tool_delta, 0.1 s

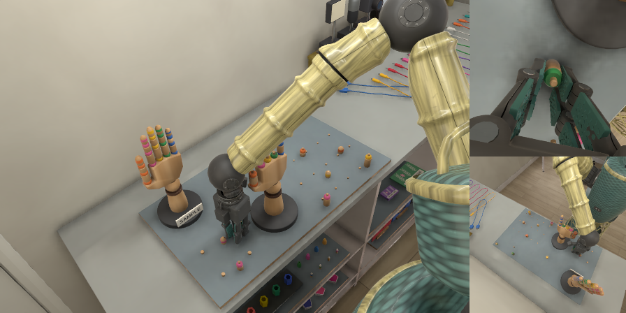R -84 854 602, 0 100 0, 77 0 -64, 18. Camera 892, -7 69 72, 99 11 0

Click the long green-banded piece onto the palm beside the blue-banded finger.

R500499486500500500482
